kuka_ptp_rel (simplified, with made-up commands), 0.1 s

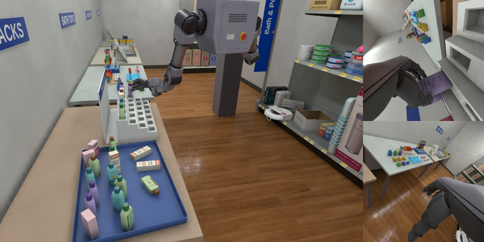R joints 24 37 132 -142 110 -155, 432 -249 468, 0 0 -100, 100 0 0, 96, tips 15 -12 123, 26 105 124, 5 106 125, -16 106 122, -40 102 103. L joints 18 0 44 -108 -37 41, 618 347 184, 28 92 -27, -96 29 -1, 41, tips 15 -18 124, 23 -74 125, 5 -74 125, -12 -42 56, -28 -39 51. Torso joints 756. Base. Camera -1013 875 742, 77 -47 -44, -51 -86 3

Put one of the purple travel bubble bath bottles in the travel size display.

L: PTP_REL {A1 0.31, A2 0.07, A3 -0.79, A4 -0.59, A5 -0.13, A6 0.80}
L: GRIP(26.5)
